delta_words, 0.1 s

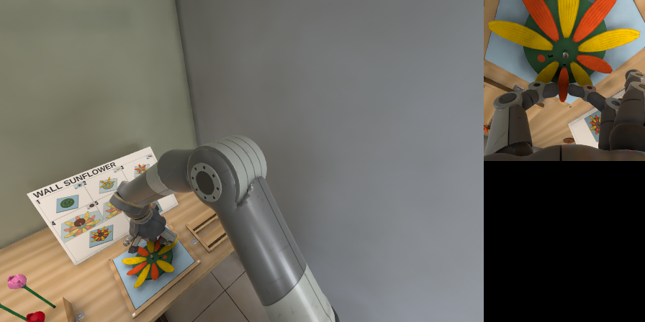R -316 702 433, 0 99 12, -99 -2 17, 13, tips 0 -21 158, 30 113 166, 0 16 160, -30 116 164. Base. Camera 751, 0 60 80, 100 0 0

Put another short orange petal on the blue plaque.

R down 2 close 13t500502499i500498501m500496498r500499501 B500500500
